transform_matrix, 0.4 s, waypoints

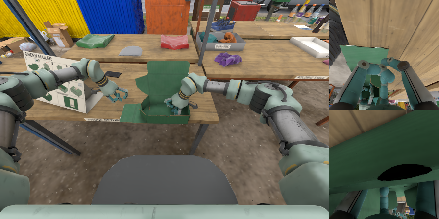R 565 -51 817, 11 30 -95, -64 75 16, 10, tips 0 1 146, 16 10 108, -17 9 108. L 611 269 861, 11 -28 -95, 80 60 -9, 14, tips 0 0 142, -11 6 105, -27 -16 132. Base. Head 0 50. Camera 100 1 1381, 64 0 -77, 0 -100 0
right matrix: -0.758 -0.643 0.113 0.565 -0.591 0.750 0.297 -0.051 -0.276 0.159 -0.948 0.817; gripper: 0.010; thumb: 0.000 0.001 0.146; index: 0.016 0.010 0.108; middle: -0.017 0.009 0.108
left matrix: -0.592 0.798 0.108 0.611 0.752 0.596 -0.283 0.269 -0.291 -0.086 -0.953 0.861; gripper: 0.014; thumb: 0.000 0.000 0.142; index: -0.011 0.006 0.105; middle: -0.027 -0.016 0.132
base: 0.000 0.000 0.000
head: 0.001 0.872

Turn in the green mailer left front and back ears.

right matrix: -0.759 -0.642 0.110 0.565 -0.593 0.751 0.290 -0.052 -0.268 0.155 -0.951 0.805; gripper: 0.024; thumb: 0.000 -0.022 0.155
left matrix: -0.603 0.790 0.110 0.603 0.743 0.607 -0.282 0.232 -0.290 -0.088 -0.953 0.836; gripper: 0.025; thumb: 0.000 -0.003 0.139; index: -0.017 0.010 0.096; middle: -0.033 -0.019 0.138
